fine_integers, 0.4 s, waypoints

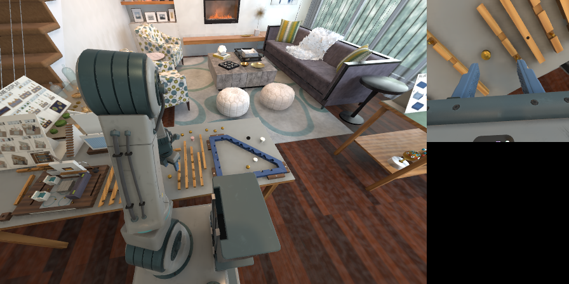R 81 -340 108, 1 0 -100, -87 49 -1, 55. Base. Head -97 49. Camera -86 72 741, -8 -66 -75, -99 12 0
8070,-33997,10812,-15810,27096,-66,5503,0,0,0,-16924,8491

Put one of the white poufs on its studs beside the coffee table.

-8517,-36303,10353,-9372,29976,-57,5503,4,0,0,-16912,8492
